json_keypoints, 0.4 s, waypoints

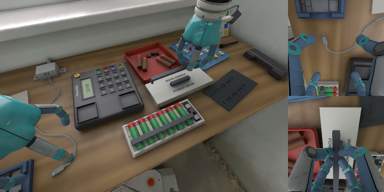R 419 -174 80, 2 -1 -100, -90 43 -2, 12, tips 0 -13 122, 13 0 122, 0 13 122, -13 0 122. L 233 165 74, 0 1 -100, 46 89 1, 91, tips 0 52 123, 52 0 123, 0 -52 123, -52 0 123. Base. Head -7 53. Camera 150 -9 312, 59 -7 -80, -12 -99 0
{"right": {"points": [416.8, -173.6, 200.3, 433.3, -181.2, 80.6, 403.9, -167.4, 80.1], "thumb": [0.0, -12.7, 121.6], "index": [13.3, 0.0, 121.8], "middle": [0.0, 13.2, 121.9], "ring": [-12.8, 0.0, 121.9]}, "left": {"points": [232.7, 163.0, 194.3, 258.3, 213.8, 75.1, 207.8, 115.6, 73.5], "thumb": [0.0, 51.8, 123.4], "index": [51.9, 0.0, 123.3], "middle": [0.0, -52.1, 123.0], "ring": [-51.7, 0.0, 123.2]}, "base": [0.0, 0.0, 0.000], "head": [-0.119, 0.931]}

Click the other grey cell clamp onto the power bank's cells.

{"right": {"points": [331.3, -120.6, 196.9, 341.2, -125.6, 77.0, 323.2, -116.8, 76.8], "thumb": [0.0, 10.3, 105.3], "index": [-19.8, 0.0, 94.6], "middle": [0.0, -20.0, 94.6], "ring": [19.2, 0.0, 95.9]}, "left": {"points": [232.6, 163.1, 194.2, 258.4, 214.2, 75.0, 207.6, 115.4, 73.4], "thumb": [0.0, 52.6, 123.4], "index": [52.3, 0.0, 123.2], "middle": [0.0, -52.6, 122.9], "ring": [-51.7, 0.0, 123.1]}, "base": [0.1, 0.0, 0.000]}
